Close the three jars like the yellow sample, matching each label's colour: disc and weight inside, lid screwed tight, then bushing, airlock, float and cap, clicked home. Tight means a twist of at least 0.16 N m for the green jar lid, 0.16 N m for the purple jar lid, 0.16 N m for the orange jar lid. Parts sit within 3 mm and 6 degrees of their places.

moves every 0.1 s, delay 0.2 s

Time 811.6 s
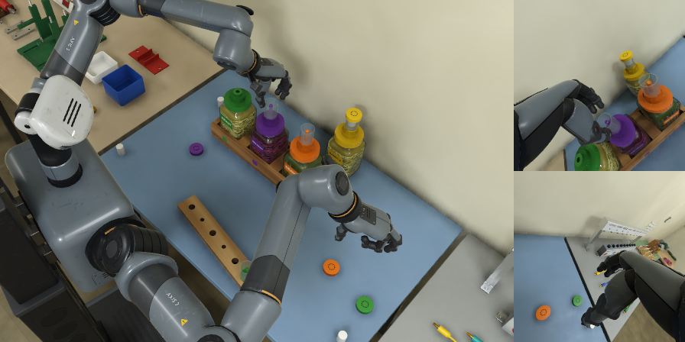C554 R561738383500600499599500485085t517496624i528597625m506598624r487540566e490701308 L513737483500600500420500440041t517482624i526424625m506424624r487460566e410682505

L500511500
L500513500
L500512500t500496499i500503499m500502500
L500509500t500494499i499506499m500505500
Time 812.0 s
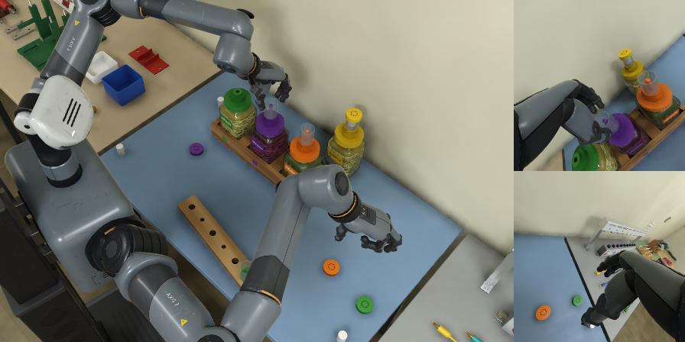C554 R560738383500600499599500485085t517496624i528597625m506598624r487540566e490701308 L513740483500600500420500440041t517482624i526424625m506424624r487460566e411683505

L500505500i500505500
Lt500496500m500505500
Lt500502500i500503500m500505500
Lt500502500i500505500m500499500
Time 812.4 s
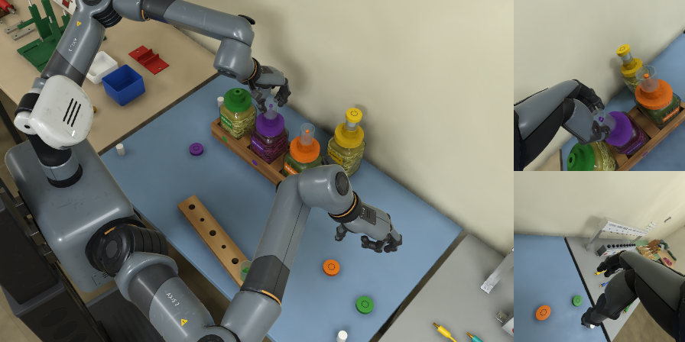C554 R560738383500600499599500485085t517496624i528597625m506598624r487540566e490701308 L513743483500600500420500440032t517477623i526429625m506429624r487460566e411684506

Li500502500
Lt500495500m500502500
Lt500493499m500504499r500500497
L499498500t500496499m500503499
L499497500t500496499i500502499m500503499r500500497
